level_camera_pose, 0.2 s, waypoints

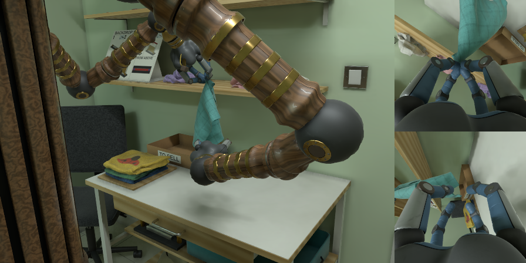R 43 417 1127, 13 21 97, -72 69 -5, 49, tips 0 -35 179, 34 0 179, 0 34 179, -34 0 179. L 24 158 1281, 50 74 45, -60 68 -43, 3, tips 0 14 175, 11 -1 172, 0 -9 172, -8 3 172. Base. Camera 617, -1 28 96, 100 4 0
R511604532513521597428569495049t500500500i500500500m500500500r500500500 L506539570550574545440568457003t500500500i500500500m500500500r500500500 B500500500

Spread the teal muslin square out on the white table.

R509604534509522597428569491053t500498500i502500500m500502500r498500500 L506539570550574545440568457000t500486491i480501486m501520486r518497487
